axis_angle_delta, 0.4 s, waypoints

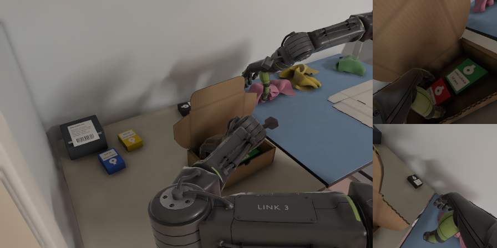R 524 -207 129, 9 -2 -100, 98 -20 10, 72, tips 15 4 125, 21 91 125, 4 90 126, -13 91 122, -28 93 108. L 464 63 21, 1 0 -100, -96 27 -1, 64, tips 15 -7 125, 21 -86 126, 5 -86 125, -12 -86 122, -27 -86 110. Base. Camera 121 574 616, 55 -60 -59, -75 -66 -3

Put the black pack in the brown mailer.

right position: 3.6 1.4 0.1; rotation: 0.70 0.00 -0.71 3.2; gripper: 7.2; thumb: 0.0 0.0 0.0; index: 0.0 0.0 0.0; middle: 0.0 0.0 0.0; ring: 0.0 0.0 0.0; little: 0.0 0.0 0.0
left position: -0.1 0.0 3.7; gripper: 6.3; thumb: 0.0 0.0 0.0; index: 0.0 0.0 0.0; middle: -0.1 0.0 0.0; ring: 0.0 0.0 0.0; little: -0.1 -0.1 0.0
base: 0.0 0.0 0.0
